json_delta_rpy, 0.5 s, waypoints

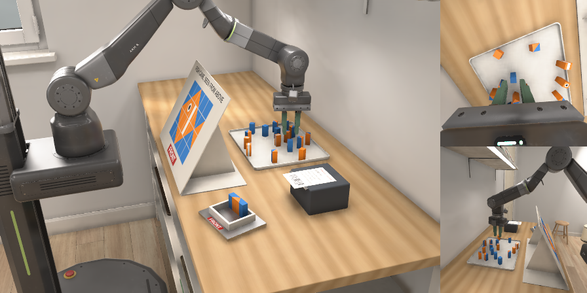R 703 -99 80, 0 0 -100, -96 29 0, 26. Base. Camera 163 -1298 650, 23 87 -43, 96 -27 -3

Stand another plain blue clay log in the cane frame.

{"arm": {"position": {"x": 0.7, "y": -1.6, "z": -26.9}, "rotation": {"roll": 0.0, "pitch": 0.1, "yaw": -0.5}}, "base": {"forward": -0.1, "left": -0.1, "turn_left": 0.0}}
